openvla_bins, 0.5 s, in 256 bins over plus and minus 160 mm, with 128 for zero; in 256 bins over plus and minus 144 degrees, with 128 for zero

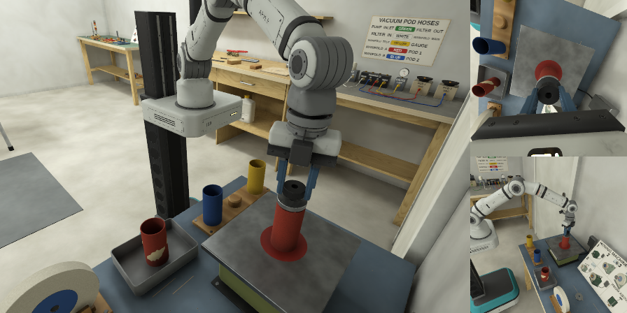R 110 61 474, -4 87 50, 94 20 -26, 39. Base. Camera 549, 5 -87 -50

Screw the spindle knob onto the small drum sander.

128 128 128 126 174 155 69 128 128 128
